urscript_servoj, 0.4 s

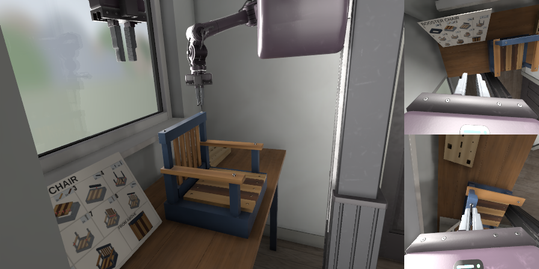R joints 97 56 -110 106 -73 3 32, 451 -250 385, -2 7 -100, -96 -29 0, 5. L joints 140 53 -122 122 -84 29 -42, 402 238 575, 0 0 -100, -24 -97 0, 20. Torso joints 947. Base. Camera 12 694 546, 41 -87 -29, -91 -41 -7
servoj([1.6936, 0.9756, -1.9234, 1.8484, -1.2674, 0.0581, 0.5656]) # right
rq_move(245) # right
servoj([2.4420, 0.9328, -2.1353, 2.1247, -1.4630, 0.4980, -0.7397]) # left
rq_move(208) # left
set_torso([0.947])
set_base([0.000, 0.000, 0.0000])

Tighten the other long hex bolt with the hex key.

servoj([1.7385, 0.9546, -1.9729, 1.8431, -1.2638, 0.0903, 0.2704]) # right
servoj([2.4463, 0.9312, -2.1328, 2.1223, -1.4674, 0.5039, -0.7418]) # left
set_torso([0.945])
set_base([0.000, 0.000, -0.0004])
